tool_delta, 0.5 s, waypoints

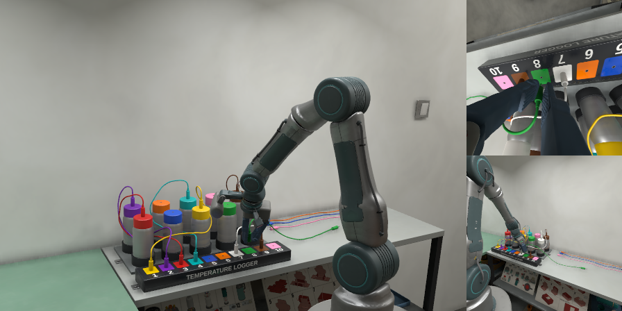R 64 601 1449, -5 92 38, -100 -5 1, 11. Base. Camera 691, 1 22 98, 100 -3 0

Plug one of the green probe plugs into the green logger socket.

R503499508500500500489 B500500500
